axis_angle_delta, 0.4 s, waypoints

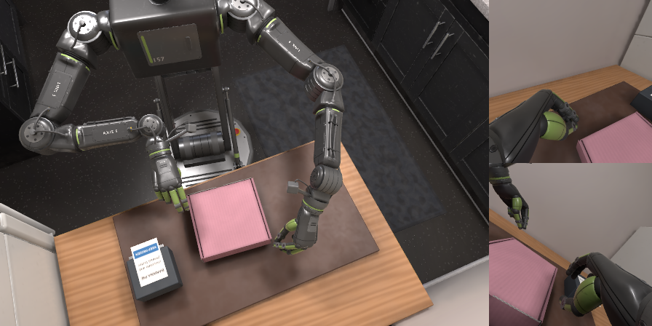R 519 -43 134, 53 9 -84, 84 11 54, 41, tips 15 19 124, 23 75 125, 7 75 126, -10 40 66, -21 39 60. L 680 202 119, 0 -63 -78, -100 0 0, 0, tips 15 -42 124, 24 -51 126, 6 -50 125, -10 -41 61, -22 -40 55. Camera 882 89 1139, -41 6 -91, 18 98 -2

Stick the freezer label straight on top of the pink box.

right position: 2.4 -8.1 -1.9; rotation: 0.15 -0.99 0.08 17.2; gripper: 4.1; thumb: 0.0 0.0 0.0; index: 0.0 0.0 0.0; middle: 0.0 0.0 0.0; ring: 0.0 0.0 0.0; little: 0.0 0.0 0.0
left position: -3.1 1.3 1.5; rotation: 0.96 0.04 0.27 2.0; thumb: 0.0 -0.3 -0.1; index: 0.0 0.3 -0.1; middle: 0.0 0.2 -0.1; ring: 0.0 0.0 0.0; little: 0.0 0.0 0.0
